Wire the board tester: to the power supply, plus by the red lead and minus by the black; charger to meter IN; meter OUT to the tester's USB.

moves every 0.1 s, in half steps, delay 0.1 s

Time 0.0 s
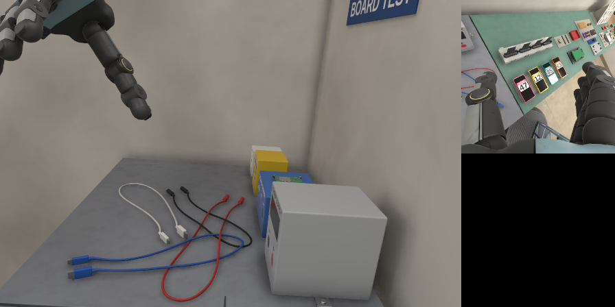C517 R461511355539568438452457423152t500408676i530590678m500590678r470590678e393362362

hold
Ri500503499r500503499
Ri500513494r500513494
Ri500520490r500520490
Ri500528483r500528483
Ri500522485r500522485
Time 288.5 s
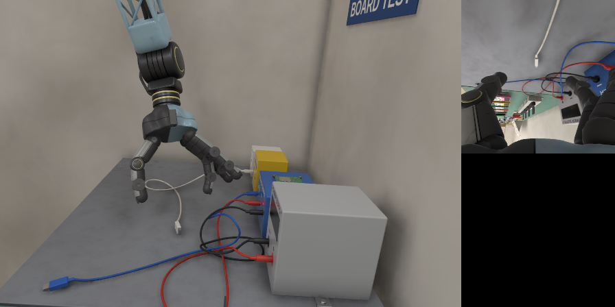C517 R479572421521588458594493534110t500429676i530624657m500562678r470624657e420410414

Rt500509500m500488500
Rt500509500m500489500
Rt500509500m500489500
Rt500509500m500488500
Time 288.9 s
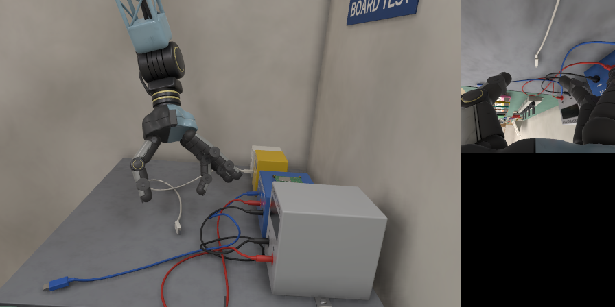C517 R479572421521588458594493534086t500438676i530624657m500548678r470624657e420410414

Rt500509500m500488500
Rt500509500m500488500
Rt500509500m500489500
Rt500510500m500488500
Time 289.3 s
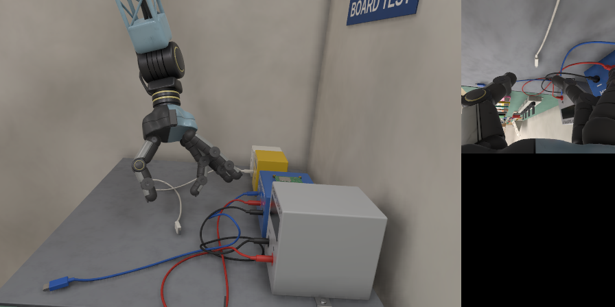C517 R479572421521588458594493534062t500448676i530624657m500534678r470624657e420410414

Rt500511500m500489500
Rt500512500m500489500
Rt500512500m500495500
Rt500512500m500496500
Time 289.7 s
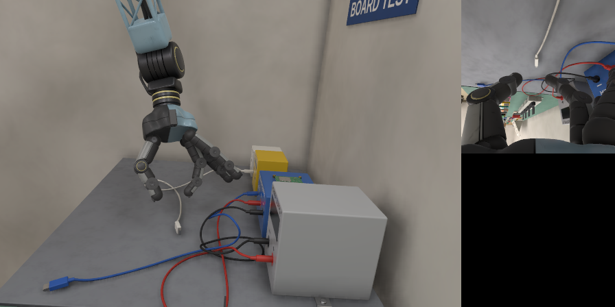C517 R479572421521588458594493534038t500461676i530624657m500522678r470624657e420410414

Rt500512500
Rt500513499
Rt500505499i500500501m500493498r500500501
Rt500516494i500496504m500474489r500495504
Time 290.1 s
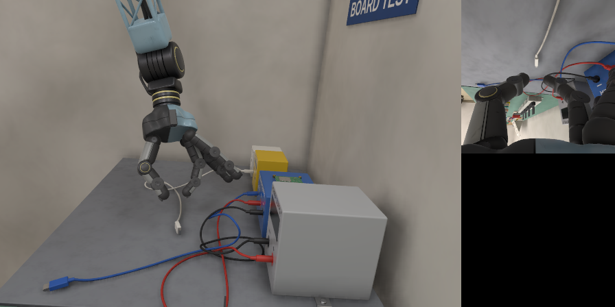C517 R479572421521588458594493534022t500473676i530624657m500519678r470625657e420410414

Rt500502500i500501500m500501500r500499500
Rt500502501i500501499m500508503r500501499
Rr500505496
hold
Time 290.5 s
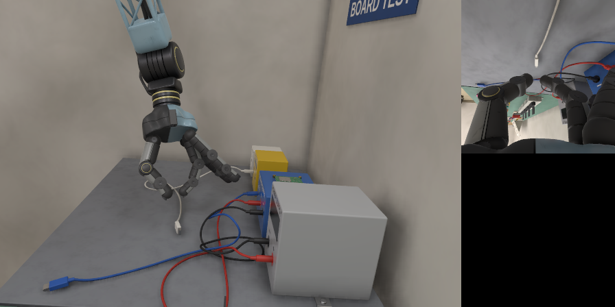C517 R479572421521588458594493534017t500478675i530623659m500518677r470621660e420410414

R501500498i500503497r500504497
hold
hold
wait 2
R500502500
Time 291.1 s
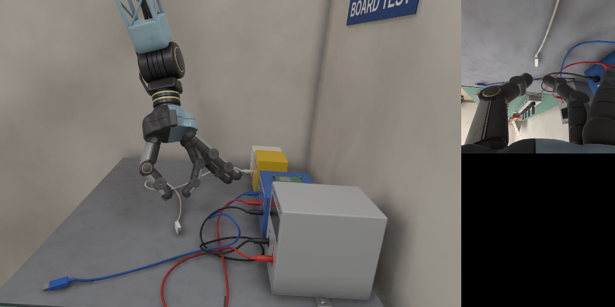C517 R479572421521588458594493534018t500478676i530622659m500519678r470624658e420410413

R501502498
R501502498502500501500
hold
hold
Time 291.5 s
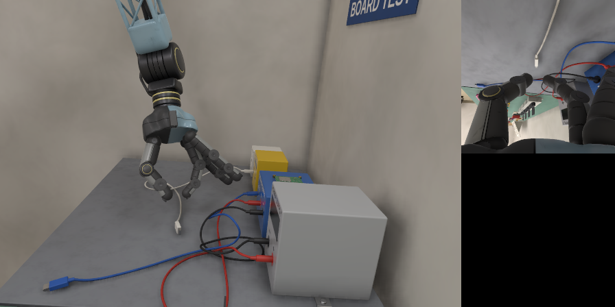C517 R479572420521589459594493534018t500478676i530622659m500519678r470624658e420410413

R500502500499500502500
R501504498
hold
R501504498
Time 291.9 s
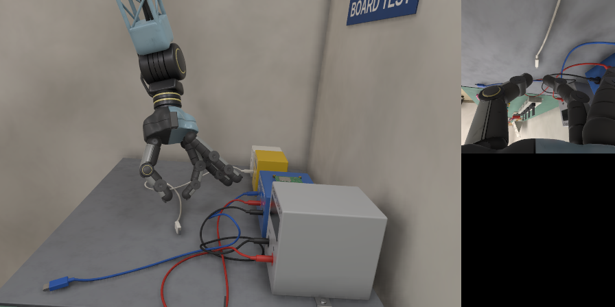C517 R479573420520589458594494534018t500478676i530622659m500519678r470624658e421410413

hold
R501504498502500501500
R501506498
R501506498
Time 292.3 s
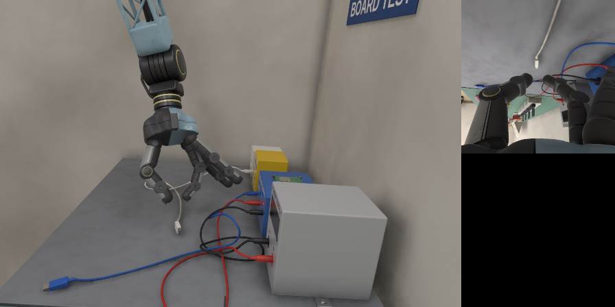C517 R479574420520589459594494534018t500478676i530622659m500519678r470624658e422411412

R500506500499498502500
R501506498
R501508498
R501508498
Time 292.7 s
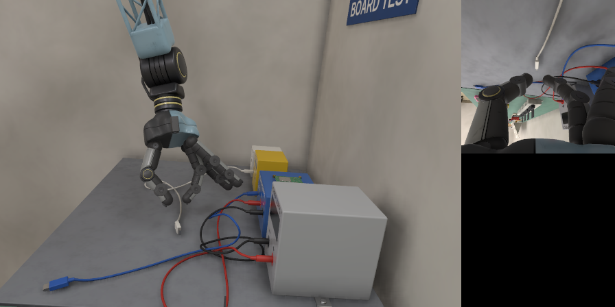C517 R479575419520589459594495534018t500478676i530622659m500519678r470624658e422412412

R498508499502500501500e500504504
R499508497
R501508498
R503510499
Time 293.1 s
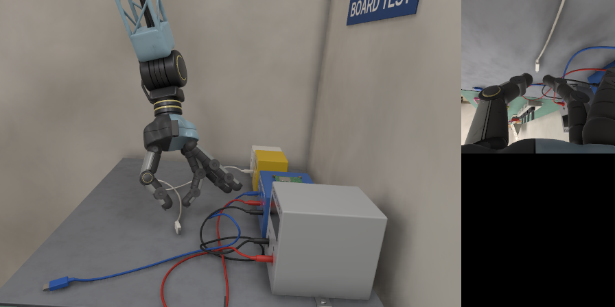C517 R479577419519589460594495534018t500478676i530622659m500519678r470624658e423413413

R501510498
R501510498499500502500
R501508498
R501510498
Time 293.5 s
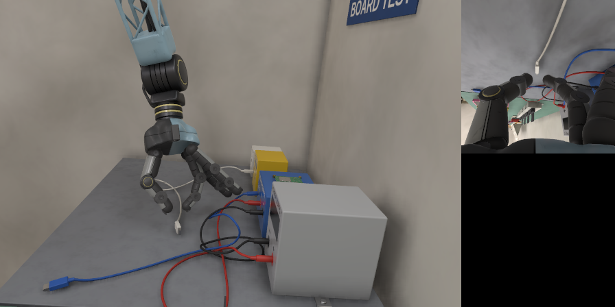C517 R479580419518589459594496534018t500478676i530622659m500519678r470624658e424415412

R500510500502500501500
R500510500
R500508500
R500508500
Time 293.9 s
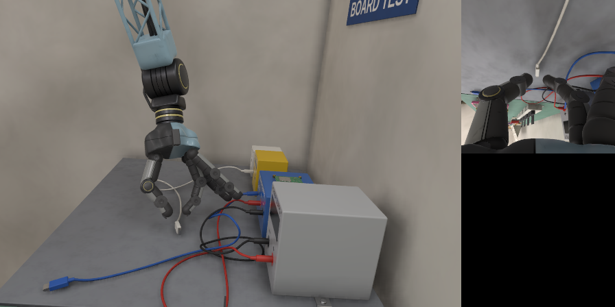C517 R479582419518590460594496534018t500478676i530622659m500519678r470624658e425416412

R500508500
R501508498
R501508498
R500506500
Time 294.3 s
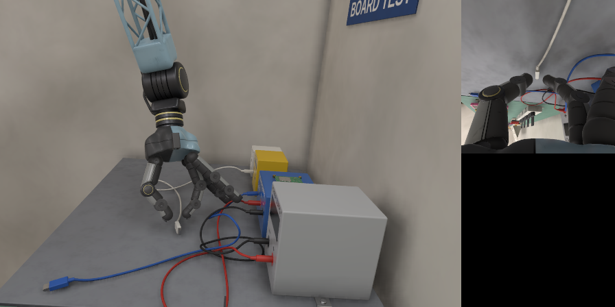C517 R480584419518590460594496534018t500478676i530622659m500519678r470624658e426418413

R500506500
R500506500
hold
hold
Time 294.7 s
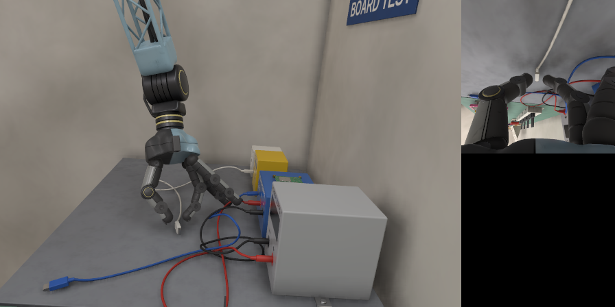C517 R480585419518590460594496534018t500478676i530622659m500519678r470624658e426419413

hold
R500502500t500501500i500503497m500499500
R500506500t500502499i500502498m500496498r500500499
R500510500t500510497i500499500m500485494r500498502
R499510502t500501500i500503497m500499500r500501499
R497510501t500507498i500502498m500491497r500501499
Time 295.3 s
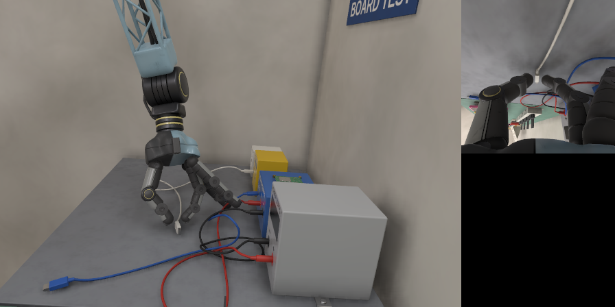C517 R480586419518590460594496534006t500482674i530619662m500511675r470622660e426421413

R497510501t500497502i500508493m500508504r500504496e498506506
R500508500i500505496r500504496e500508504
R500498500t500496502i500505496m500508503r500505495e501498496
R501496498m500503500r500506494
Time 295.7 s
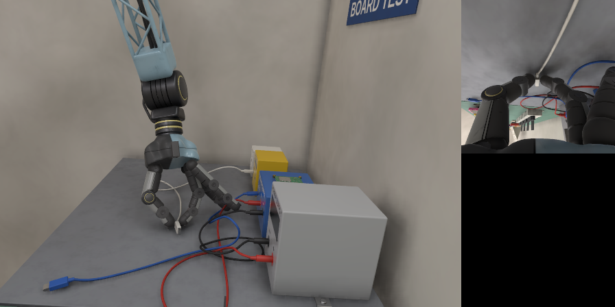C517 R479588419518590460594496534012t500482675i530624658m500517678r470623659e426421414

Rm500501500
Rr500506493
Ri500502498
Rr500505494
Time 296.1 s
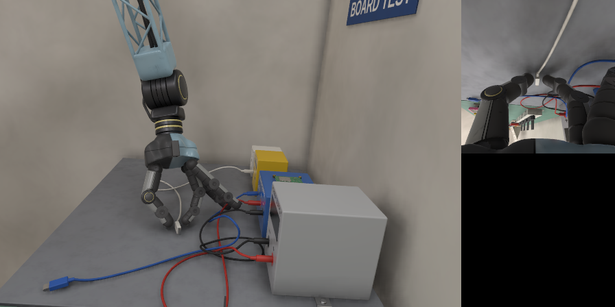C517 R479587419518590460594496534016t500479676i530623659m500519678r470625657e426421414

Rr500506493
R500502500i500503497r500506493
R498506499r500506493
R498506499r500506492
R498508499r500506492
Rr500507491
Rt500499500r500504495
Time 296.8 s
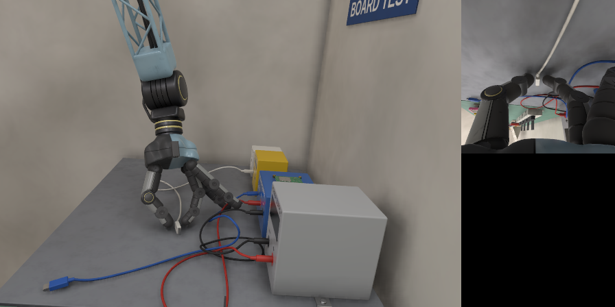C517 R479588419518590460594496534015t500480676i530623659m500519678r470627655e426422414

R500506500502498501500r500501499
Rr500499501
R500506500500500500500
Rt500498501r500499500
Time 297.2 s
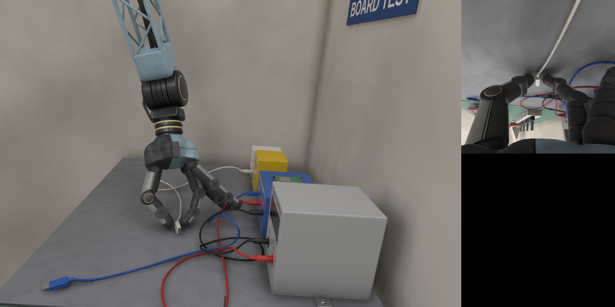C517 R479588419518590460594497535015t500480675i530623659m500519678r470626656e427422413

hold
Rr500501498
Rr500504496
Rt500498502r500505495
R500506500500500506500r500506494
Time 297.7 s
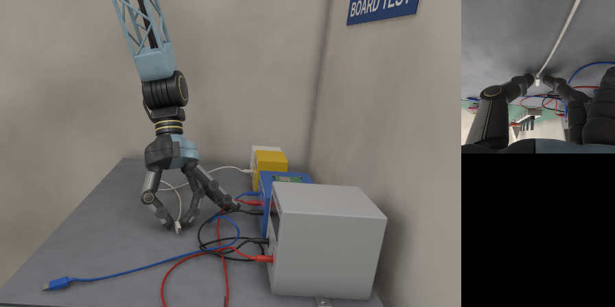C517 R479588419518590460594497535015t500480675i530623659m500519678r470623659e427422413

R500506500499500513500r500505494
R501506498500500511500r500505494
Rt500497501r500505494
Rr500505493
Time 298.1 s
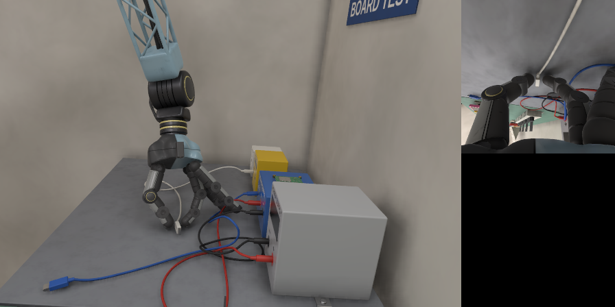C517 R479588419512591460593503535015t500480676i530623659m500519678r470624657e430423409

Rm500499500r500506492
Rt500497501r500507491
Rr500508490
Rr500508490
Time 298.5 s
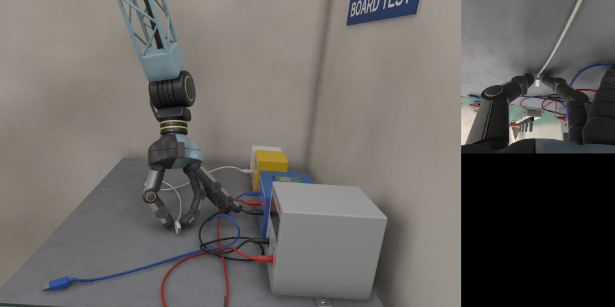C517 R479588419512591460594503535015t500480676i530623659m500518678r470628654e430423409

Rt500496501r500503497
Rt500500501i500502498m500499500r500498502
Rt500505500m500495500r500497503
hold
Rt500506500m500495500
Rt500506500m500495500
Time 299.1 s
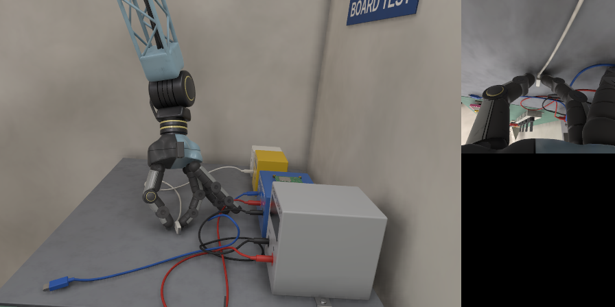C517 R479588419512591460594503535009t500482676i530622660m500515678r470624657e430423409

Rt500503500m500498500
Rt500505498i500502498m500494498r500499500
Rt500508497i500499501m500489496r500496503
Rt500509496i500494504m500487495r500492506
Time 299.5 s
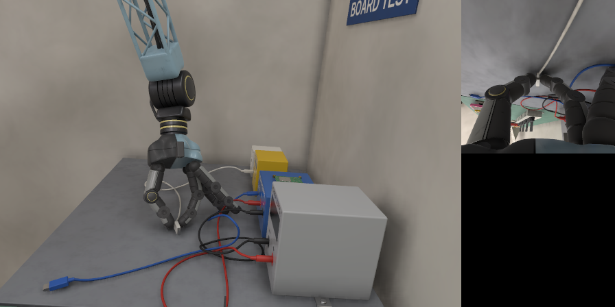C517 R479588419512591460593503535005t500485677i530621660m500513679r470622659e430423409

Ri500492506r500492506
Ri500492506r500494504
Ri500492505r500497502
Ri500492505
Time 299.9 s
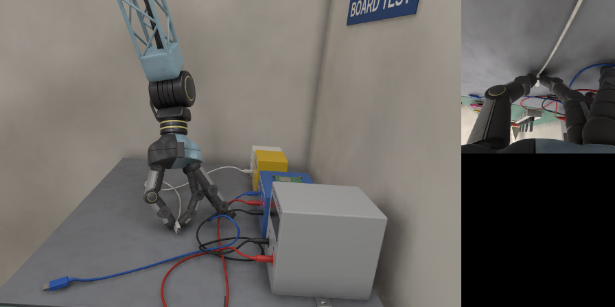C517 R479588419512591460594503535003t500485676i530614666m500512678r470607671e430423409

Ri500492505r500502499
Ri500492505
Ri500492505
R501500498t500510496i500492505m500486494
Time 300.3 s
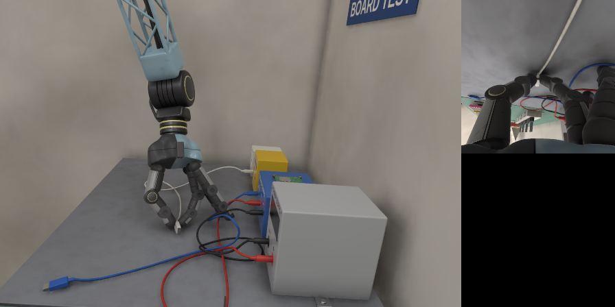C517 R479588419513591460594502535003t500486676i530611668m500512678r470607671e430423409

R501496498i500492505
R499490497i500492505
R498486499i500492505m500485494
R499480502t500507498i500493504m500489496
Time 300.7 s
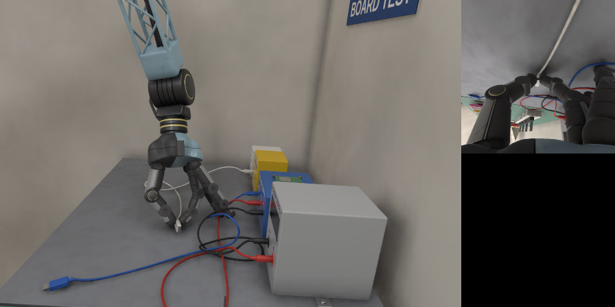C517 R479586419513591460594502535003t500486676i530604672m500512678r470608670e429421408

R500472504t500508497m500488495
R499464508t500507497m500489495
R500460511499502502500t500505498i500499500m500493497e491476496
R501472507t500506498i500501499m500491497r500502498
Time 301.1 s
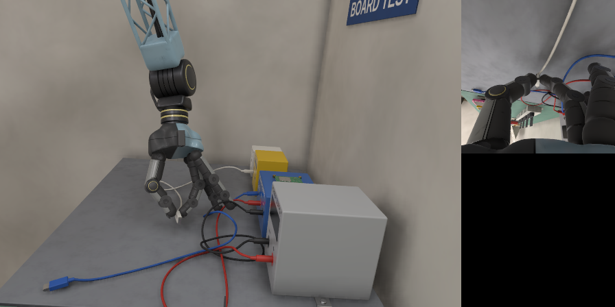C517 R479580420512591460594503535003t500486676i530599675m500512679r470608670e428416407

R503488503500500500500t500507498i500501499m500490496
Rt500507497i500499500m500488495r500501499
Rt500508497i500497501m500487495
Rt500509496m500485494
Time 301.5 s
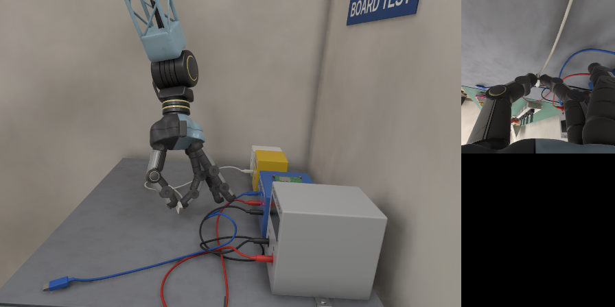C517 R480577421512591460594503535003t500486676i530597675m500513679r470604673e427415407

Ri500498501r500504498
R501496503499500497500
R508486512499502491500
R517474522498506484500
R526466527498508478500i500499500r500499500
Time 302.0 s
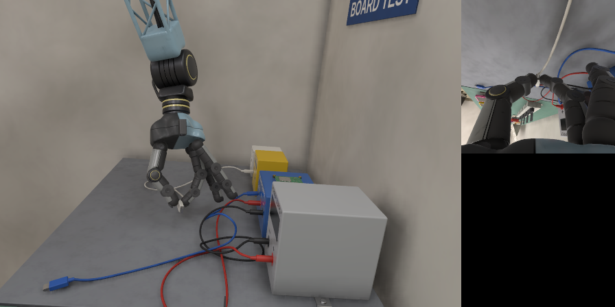C517 R481575422515590459594500534003t500486676i530595676m500513679r470608670e425414410

R530462533500508474500
R535458537501508470500r500497502
R539456542502508468500r500495503e453488554
R545458548505510465500e451496558
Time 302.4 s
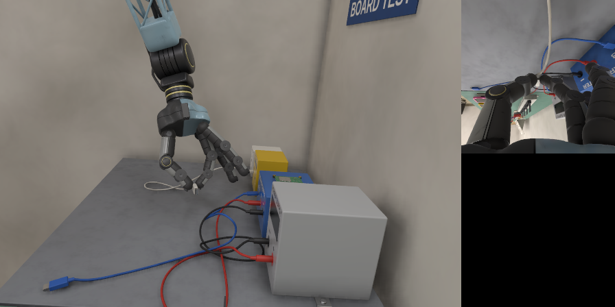C517 R489567429530585457594481527003t500486676i530594676m500513679r470606671e417411420

R551464550508512464500r500498501e456506556
R554472549508512464500r500499500e461518555
R557482546510510465500e467528556
R556498544511510466500m500485493r500498501
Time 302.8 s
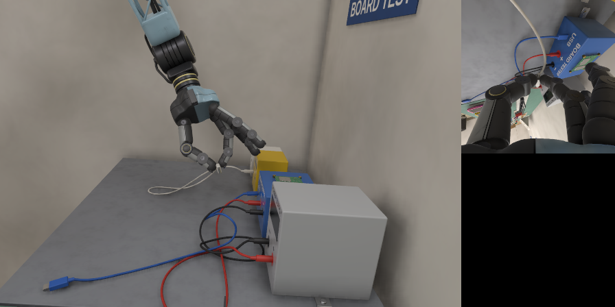C517 R500559440547578458588456517003t500486676i530594676m500513679r470602674e409414431

R555508539511510468500r500496502
R552518531509510471500
R549522524510508476500
R542522519509504478500e488554536
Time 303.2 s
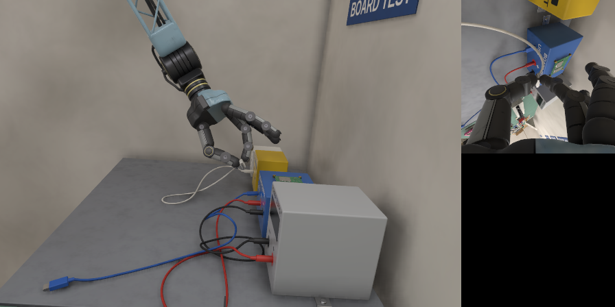C517 R513561447559569458578437506003t500486676i530594676m500512678r470598675e407425440

R531518514507504483500e487542527
R513510510504502491500
Rt500508497m500487495r500498500
Rt500505498m500491497
